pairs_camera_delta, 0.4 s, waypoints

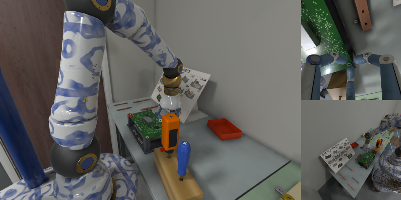R 83 108 633, 0 91 41, 91 17 -38, 18, tips 0 -17 132, 15 8 132, -15 8 132. Base. Camera 437, 0 -92 -40

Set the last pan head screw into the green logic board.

position x=+1 y=-10 z=+20 rotation rx=+0.0 ry=-28.3 rz=-12.8 grip=-1 thumb thumb_x=+0 thumb_y=+0 thumb_z=+0 index index_x=-1 index_y=+0 index_z=+0 middle middle_x=+0 middle_y=+0 middle_z=+0
